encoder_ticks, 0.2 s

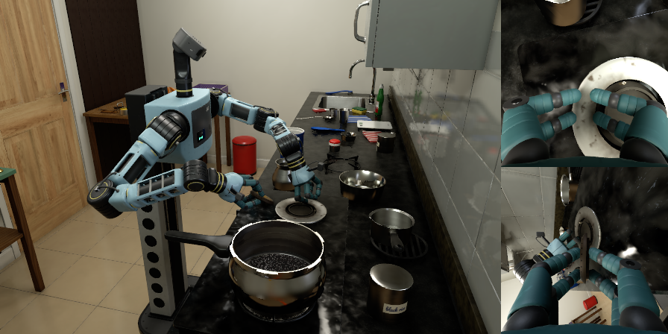R joints -38 47 49 131 -77 64 -40, 405 -318 211, 62 61 -50, -36 -34 -87, 7, tips 18 -11 130, 19 12 129, -19 11 129, -19 -11 130. L joints 78 -9 -84 61 52 -74 147, 571 -138 114, 47 -13 -88, -27 -96 0, 9, tips 18 14 106, 19 -11 105, -19 -18 108, -19 19 109. Torso joints 716. Base. Camera 650 -1324 735, -23 89 -38, 97 25 -1
1618,2579,2609,3538,1169,2780,1590,7,18,-11,130,19,12,129,-19,11,129,-19,-11,130,2935,1946,1091,2738,2638,1206,3716,9,18,14,106,19,-11,105,-19,-18,108,-19,19,109,716,0,0,2048

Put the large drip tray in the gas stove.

1618,2579,2609,3538,1170,2781,1589,0,18,9,120,19,-15,115,-19,-21,108,-19,24,105,2932,1948,1090,2740,2637,1208,3717,17,18,19,108,19,-18,108,-19,-18,108,-19,18,107,716,0,0,2048
